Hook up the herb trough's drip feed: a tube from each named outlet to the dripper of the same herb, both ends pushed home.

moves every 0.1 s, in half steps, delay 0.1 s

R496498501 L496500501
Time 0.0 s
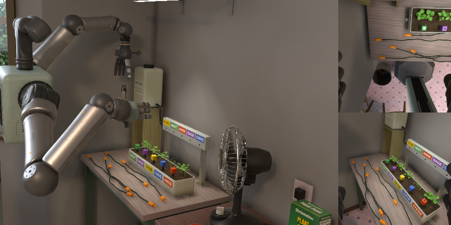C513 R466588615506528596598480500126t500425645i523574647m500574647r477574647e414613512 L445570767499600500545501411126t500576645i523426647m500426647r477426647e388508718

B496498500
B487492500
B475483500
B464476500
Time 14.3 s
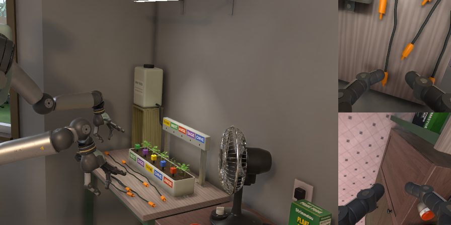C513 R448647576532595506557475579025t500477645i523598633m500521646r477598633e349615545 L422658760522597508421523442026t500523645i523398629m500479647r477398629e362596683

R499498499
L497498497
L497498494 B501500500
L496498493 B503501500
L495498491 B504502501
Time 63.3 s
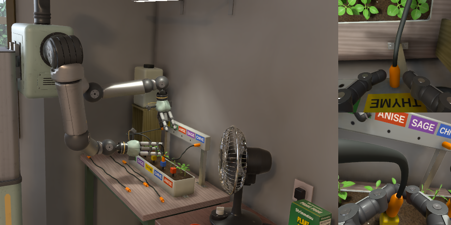C513 R491650705594509533534470411000t500494642i523577645m500503644r477582643e416614615 L500634753509599505459499591020t500520645i523397629m500482646r477397629e411587720

Rt500513493i500509496m500479486r500503499
Rt500495500i500516491m500502499r500509495
Rt500486503i500521487m500516503r500517489
Ri500517488r500513491
Rr500513489
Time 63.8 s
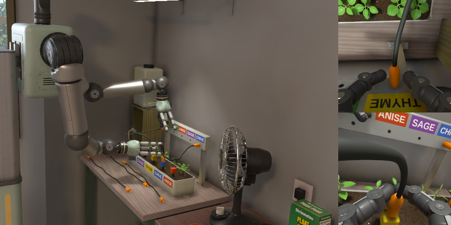C513 R491650706594509533534471411001t500489643i523592637m500507644r477591638e416614615 L500634753509599505459499591020t500520645i523397629m500482646r477397629e411587720

Rt500495501r500507494
hold
Ri500501499
hold
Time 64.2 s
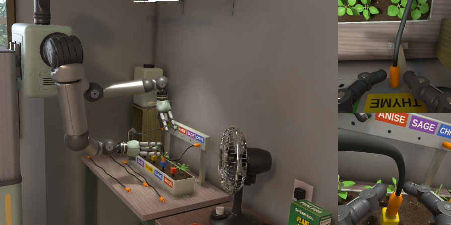C513 R491650706594510533534471411021t500480645i523602630m500519647r477603629e416614614 L500634753509599505459499591020t500520645i523397629m500482646r477397629e411587720

R496500496
R486502491
R481502488500498500500
R486502491
R493500495
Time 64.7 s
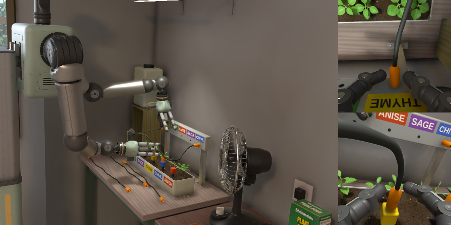C513 R488651704594510534535471411021t500480645i523601630m500519647r477603629e415614613 L500634753509599505459499591020t500520645i523397629m500482646r477397629e411587720

hold
hold
hold
hold
R497498497504500499500m500499500
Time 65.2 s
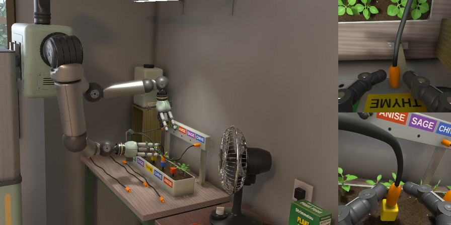C513 R488651704594510534535471411021t500480645i523601630m500519647r477603629e415615612 L500634753509599505459499591020t500520645i523397629m500482646r477397629e411587720

R496498496509500498500t500504499i500501499m500494498r500498502
R495500494511500498500t500501500m500498500r500500501
R495500494511498498500t500503499m500495499r500499501
Rt500500501i500502498m500502501r500500499
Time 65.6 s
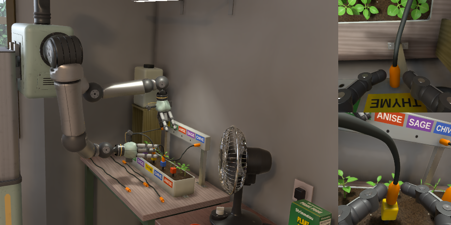C513 R487651703594506535535476409017t500481645i523601631m500516646r477603629e414615613 L500634753509599505459499591020t500520645i523397629m500482646r477397629e411587720

hold
Rr500503497
Rt500503500m500497500r500503497
Rt500506500m500495500
Rm500495500
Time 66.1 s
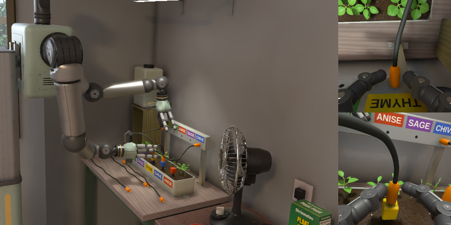C513 R487651703593505535536477409017t500482645i523600631m500516647r477599632e414615612 L500634753509599505459499591020t500520645i523397629m500482646r477397629e411587720

Rt500501500m500495500
Rt500511495i500501499m500483492r500502498
Rt500523488i500498502m500467480r500499500
Rt500532481i500495504m500458469r500497503
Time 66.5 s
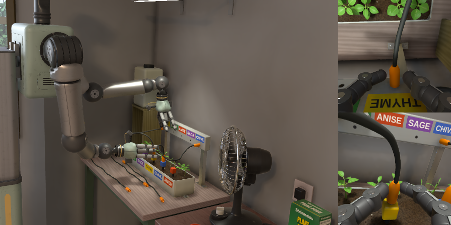C513 R487651703593505535536477409010t500484646i523600631m500512647r477598633e414615612 L500634753509599505459499591020t500520645i523397629m500482646r477397629e411587720

Ri500493505r500496503
Ri500493505r500496503
Ri500493505r500496503
Ri500493504r500495503
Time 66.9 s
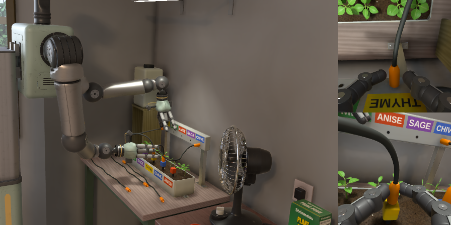C513 R487651704593505535536477409007t500486644i523593637m500511646r477593637e414615612 L500634754509599505459499591020t500520645i523397629m500482646r477397629e411587720

Ri500493504r500497502
hold
R499500496i500494503r500497502
R499504496499502501500
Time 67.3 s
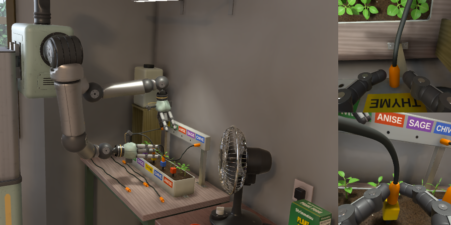C513 R487651704593505535536477409007t500486644i523585642m500511646r477589640e414615612 L500634754509599505459499591020t500520645i523397629m500482646r477397629e411587720

R499508496
R499514496500500503500i500496502r500499500
R497520494498500504500
R499524493t500529483m500458470r500499500
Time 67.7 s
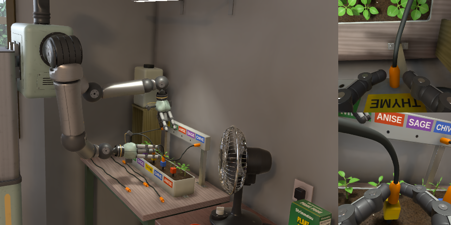C513 R487651704594505535535478409007t500487644i523579645m500512646r477585642e414614613 L500634753509599505459499591020t500520645i523397629m500482646r477397629e411587720

R499526493r500496502
hold
Rr500495502
hold
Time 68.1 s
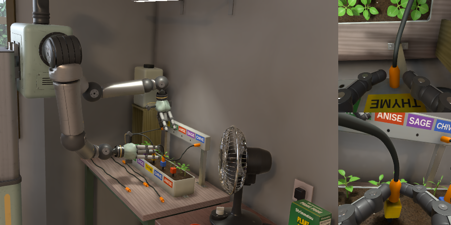C513 R487652704594505535535479409007t500487644i523578645m500512646r477582643e413614614 L500634753509599505459499591020t500520645i523397629m500482646r477397629e411587720

Rr500497501
R500520492495500507500
R502518490495500513500
R502518490496500517500
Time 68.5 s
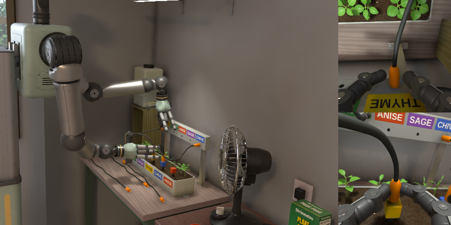C513 R487652704593508535536479409007t500487644i523578645m500512646r477579644e414614614 L500634753509599505459499591020t500520645i523397629m500482646r477397629e411587720

R503520492498500515500
R502522490498500513500
R500522492
R499520490
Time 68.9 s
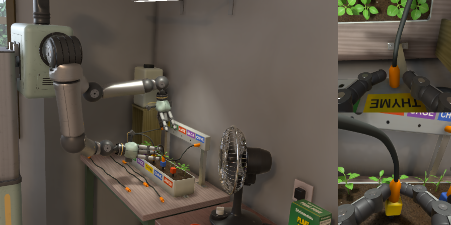C513 R488653704592515535538483409007t500487644i523578645m500512646r477579644e414615611 L500634753509599505459499591020t500520645i523397629m500482646r477397629e411587720

hold
hold
hold
hold
R499514493
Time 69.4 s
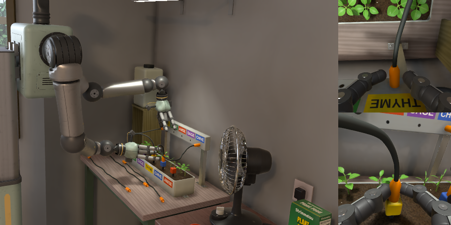C513 R488653704592515535538483409007t500487644i523578645m500512646r477579644e414615611 L500634753509599505459499591020t500520645i523397629m500482646r477397629e411587720

R497506494497500500500
R497500497
R499494499500500500500
R499494499
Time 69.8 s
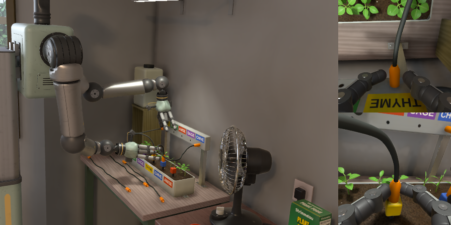C513 R488653704592515535538482409007t500487644i523578645m500512646r477579644e414615610 L500634754509599505459499591020t500520645i523397629m500482646r477397629e411587720

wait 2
R499494499
Rt500522488m500466479 Lt500502500m500498500
Rt500508497m500487495 Lt500503500m500497500
Rt500499500m500500501
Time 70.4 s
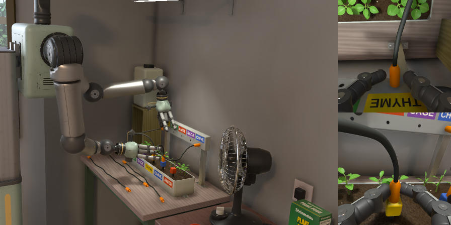C513 R488653704592515535538483409007t500487644i523578645m500512646r477579644e414615610 L500634753509599505459499591022t500520645i523397629m500481646r477397629e411587720

Rm500501500
R497496497501498499500 L499496499
Rt500500499m500500499 L499496499501500501500
R494502497499498499500t500497500m500501499 L499496499
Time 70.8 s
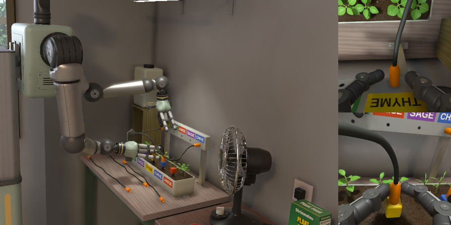C513 R487652704592514536538483409012t500485644i523578645m500515647r477579644e414615609 L500634753509599506459499591026t500523645i523397629m500479646r477397629e411587720

R492500497t500493500i500508496m500506499r500508496e507500496 L499492499503500500500
R486500494499498501500t500492501i500514492m500507499r500516491 L497484497
R475500488t500495501i500519488r500516490 L497468497
R463502483i500513491m500502501r500514490 L495452494500498500500
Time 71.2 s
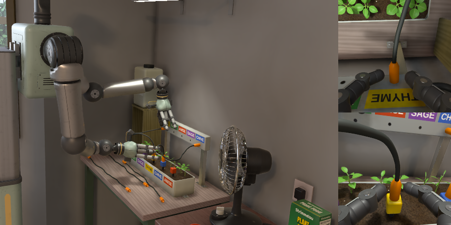C513 R485652703592515537539482410023t500479644i523588640m500520646r477589639e415615608 L500631753509599507459497591026t500523645i523397629m500479646r477397629e411587720

R450508481497496503500i500511492r500510493 L488440490503496497500
R446518479493490507500 L475436485507492493500
R453530478485484511500i500504496r500503497 L460440480509486489500
R464540481481480512500r500501499e515502448 L444450478511482485500
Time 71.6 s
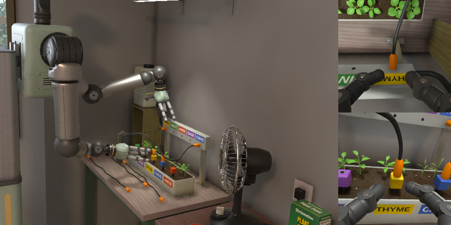C513 R475655699589520541545480413026t500478645i523601630m500521647r477601630e410616602 L497619752512599511454496589026t500523645i523397629m500479646r477397629e410589718

R470544485478478512500i500501499r500501499e523500451 L431460487512480484500
R472544485475476512500e525498453 L418468502513478482500
R474542483471478510500i500503498e523498457 L409476519511476482500
R475538482470480509500i500504496 L402484533508474482500
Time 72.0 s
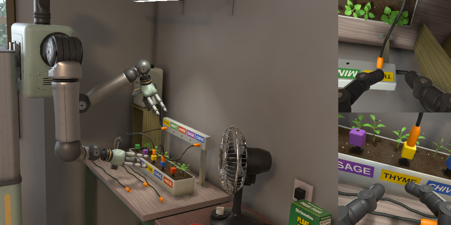C513 R468665696579536550561470426026t500478645i523600632m500521647r477602629e414617590 L481610751522595523440495580026t500523645i523397629m500479646r477397629e397600714

R478532479470482509500i500502498 L402492541506474483500
R480528475467484509500 L402496547503472486500
R483520475466486507500 L406502546499472490500
R486516472466488507500 L405508547498472491500
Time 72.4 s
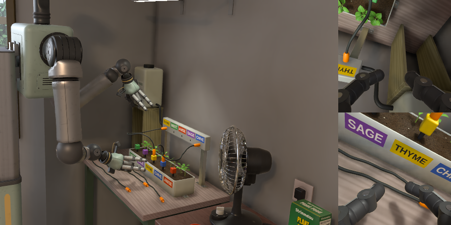C513 R463673691569552550572458444026t500478645i523602629m500521647r477602629e417616584 L459609761528591531424501565026t500523645i523397629m500479646r477397629e379609714

R488510473467488509500 L408518541496472496500
R491508473467486509500 L404528537493470498500
R493502474468484510500e527494488 L408540527492470500500
R494500473468482510500 L411552519490470501500
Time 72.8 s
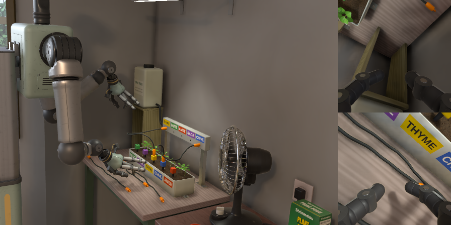C513 R461676686561568541579451464026t500478645i523602629m500521647r477602629e419615580 L438614770524591533412507547026t500523645i523397629m500479646r477397629e366614711

R495498474471480510500 L422562507487470504500
R497498473471480510500 L427574497486470505500
R500496476474480510500 L435580489487472507500
R500494476474478510500 L440586482486472508500
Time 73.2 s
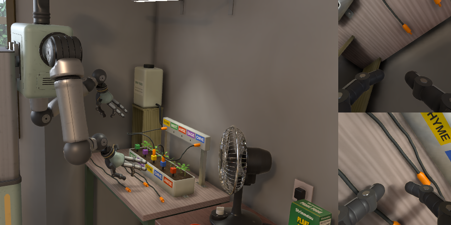C513 R460676680550580533586451488026t500478645i523602629m500521647r477602629e426614577 L421629771515595528404508525026t500523645i523397629m500479646r477397629e354616704

R500494476475476512500 L447588478484472509500
R500494476475474512500 L453590475484472509500
R498492477477474513500 L454590474484472509500
R499492479477474513500 L456590475485474511500
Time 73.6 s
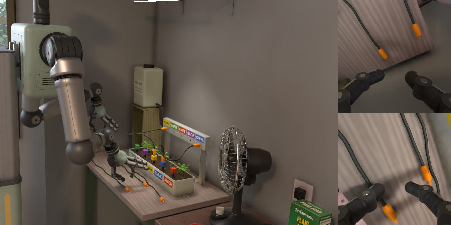C513 R460675675538589526590458514026t500478645i523602629m500521647r477602629e429612573 L410649766504598518400503503026t500523645i523397629m500479646r477397629e343616698

R499492479477474513500 L461590479487476509500
R498492480478472512500 L468586483487476509500
R498494480480472513500 L479566489490482507500
R502494482480472513500 L489544494494488505500
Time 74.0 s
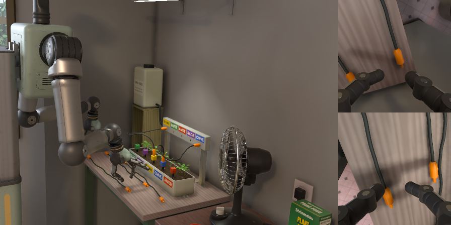C513 R460673670525595516587470539026t500478645i523602629m500521647r477602629e422614573 L402669762494600507401495485026t500523645i523397629m500479646r477397629e340616696

R502494482480472513500 L496520496
R504496483481472515500
R503496486481474515500
R505496490481474515500 L499498499
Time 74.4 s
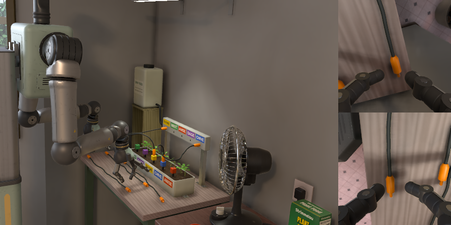C513 R460673666512599506579487560026t500478645i523602629m500521647r477602629e414616580 L401673761492600505402493481026t500523645i523397629m500479646r477397629e340616696

R507496493481474515500
R507498493482476513500
R506498495487482509500
R504498496493488507500
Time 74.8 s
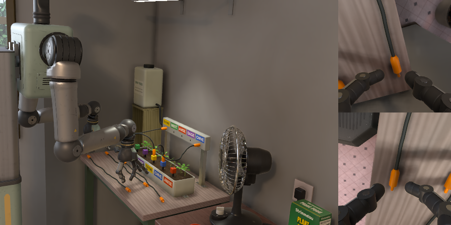C513 R462672664502600493567503575026t500478645i523602629m500521647r477602629e414617590 L401673761492600505402493482026t500523645i523397629m500479646r477397629e340616696

hold
hold
R499520499499498499500t500501500m500498500 L496518498t500498500m500501500
R499538499499496499500t500503499i500499501m500494498r500499501 L494538500499502499500t500498499m500503499r500501501
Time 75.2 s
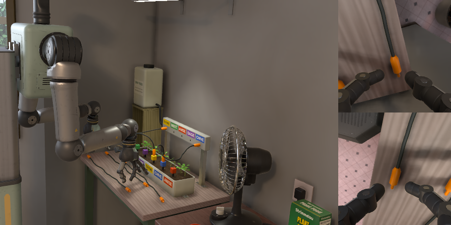C513 R462673664500600491563507577025t500478645i523602629m500521647r477602629e414617592 L401673761492600506402494482026t500523645i523397629m500479646r477397629e340616696

R499544499t500501500i500501500m500498500r500501500 L496544501t500492498i500502502m500511497r500504504
R499540499 L499540501t500499500i500501500m500500501r500500501
R499530499501500499500 L499530499t500495499i500501501m500506499r500502501
R499518499 L499516499t500502501i500498498m500496502r500499499
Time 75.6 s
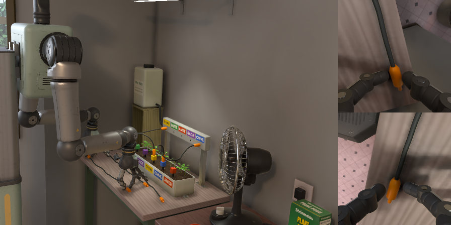C513 R462682664501600490562507578022t500479645i523603629m500519647r477602629e416617592 L401683762493600505402494483017t500519644i523400631m500484646r477398630e341616696

R497510497 L497506497m500497501r500497498
Rm500503501 L497504497m500495502
Lm500495502r500498498
Rt500501500m500501501 Lt500499500i500498498m500498502
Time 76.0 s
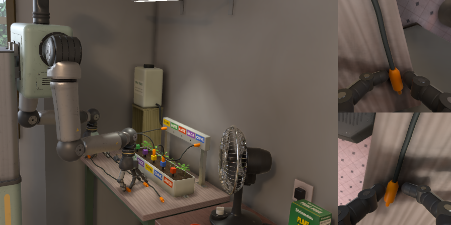C513 R462683664502600492562505578020t500479645i523602630m500517645r477601630e416616592 L401684762493600505402494483017t500520645i523399631m500485645r477398629e341616696

Rt500505500m500498502 Lt500495500m500501502
Lm500502502
Rt500505500 Lt500495500m500502501
Rt500505500m500497501 Lt500499500m500499501
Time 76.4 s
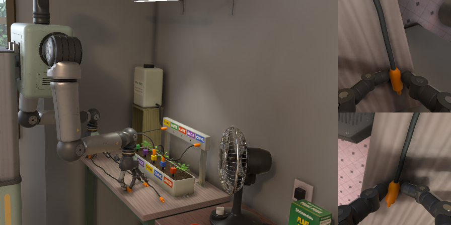C513 R463683665502600492562505578015t500482645i523602630m500515646r477601630e416617592 L401683762494600505402495483013t500517645i523400631m500486646r477398629e341616696

Rt500505500 Lt500489495i500499499m500516493r500503502
Rt500501500m500500501 Lt500478488i500502502m500532482r500506505
Rt500511495i500499501m500483493r500499500 Lt500471483i500505504m500540472r500506505
Rt500522488i500496503m500467482r500497503 Li500507505m500539474r500506505
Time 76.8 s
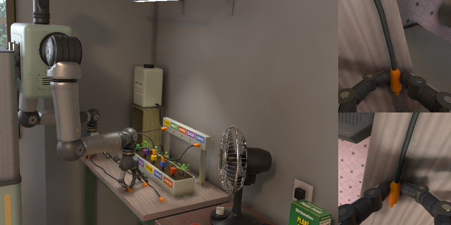C513 R463683665502600492562505578012t500485645i523602630m500515646r477601630e416617592 L401684762493600505402494483008t500514644i523402633m500489644r477401632e341616696

Rt500529482i500493506m500459472r500494505 Li500507505m500539474r500506505
Rt500528483i500494505m500461473r500492506 Li500507505r500507505
Ri500494505m500460473 Li500507504r500507504
Ri500493505r500493505 Li500506504r500507504
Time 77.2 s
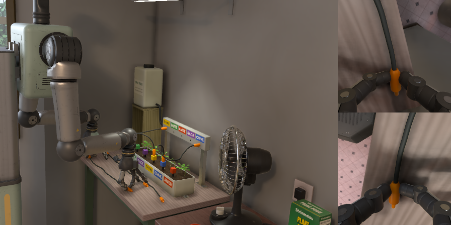C513 R462683664502600492562505578007t500487644i523596635m500512644r477600632e416617592 L401684762493600505402494483007t500514643i523410639m500489644r477409638e341616696

Li500505503r500507504
Li500505503r500507504
Ri500497502 Li500504502r500507503
R496504496i500496502 L497500497
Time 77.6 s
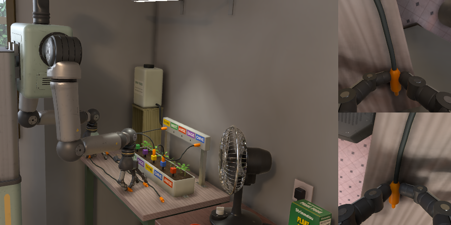C513 R462683664502600492562505578007t500487644i523590640m500512645r477599632e416617591 L401684762493600505402494483007t500514643i523413641m500489644r477417643e341616696

R496496496 L497490497i500504502r500504502
R496486496 L500478497i500505503
R499470496500502500500i500496502r500494505 L513458496501500501500
R500458497503506497500i500495502r500493505 L530440494503500500500i500504502
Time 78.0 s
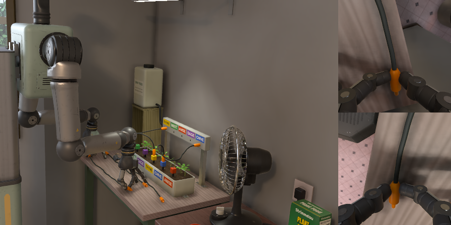C513 R462681664502600491562506578007t500487644i523585642m500512645r477595635e416617591 L401681761493600505402494483007t500514643i523417643m500489644r477422645e341616695

R503456494509512495500i500495502r500493504 L549432491504500499500i500502501
R505460493514514492500i500495502r500493504 L566430489506502497500
R505464490517518489500r500493504 L577430486507502496500
R505466490519520488500r500493504 L578430485506502495500
